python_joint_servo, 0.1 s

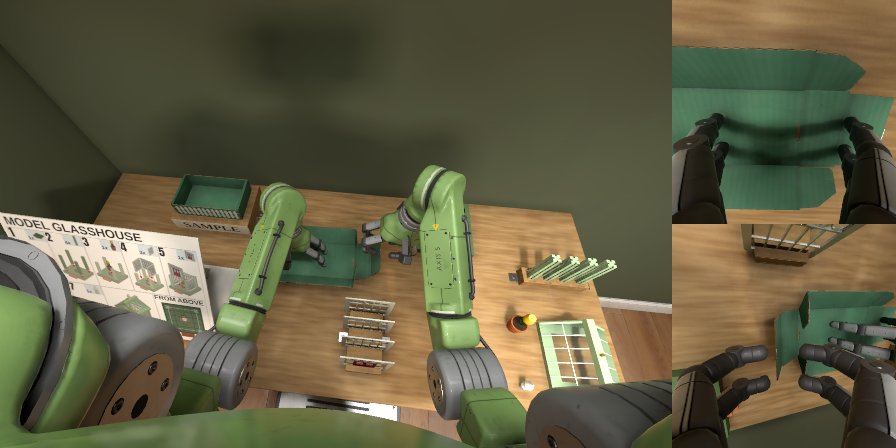R joints -12 -16 46 85 139 146 46, 429 -55 885, -2 28 -96, -7 96 28, 30, tips 18 -23 131, 18 23 131, -18 23 131, -18 -23 130. L joints -6 -28 57 68 41 -120 -40, 422 163 793, 1 0 -100, -6 100 0, 126, tips 18 74 146, 18 -75 146, -18 -74 147, -18 74 147. Torso joints 732. Base. Head 8 60. Camera 95 8 1562, 50 7 -87, 14 -99 0
right.servo_j([-0.204, -0.275, 0.806, 1.477, 2.419, 2.551, 0.801])
right.gripper.move(0.030)
right.move_thumb(0.018, -0.023, 0.131)
right.move_index(0.018, 0.023, 0.131)
right.move_middle(-0.018, 0.023, 0.131)
right.move_ring(-0.018, -0.023, 0.130)
left.servo_j([-0.102, -0.489, 1.002, 1.187, 0.708, -2.089, -0.698])
left.gripper.move(0.126)
left.move_thumb(0.018, 0.074, 0.146)
left.move_index(0.018, -0.075, 0.146)
left.move_middle(-0.018, -0.074, 0.147)
left.move_ring(-0.018, 0.074, 0.147)
torso.move(0.732)
base.move(0.000, 0.000, 0.000)
head.move(0.140, 1.048)

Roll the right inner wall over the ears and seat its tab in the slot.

right.servo_j([-0.199, -0.251, 0.802, 1.455, 2.419, 2.551, 0.796])
left.servo_j([-0.118, -0.454, 0.979, 1.152, 0.675, -2.076, -0.684])
left.gripper.move(0.117)
left.move_thumb(0.018, 0.072, 0.147)
left.move_index(0.018, -0.060, 0.151)
left.move_middle(-0.018, -0.065, 0.150)
left.move_ring(-0.018, 0.071, 0.148)
torso.move(0.731)
head.move(0.139, 1.045)
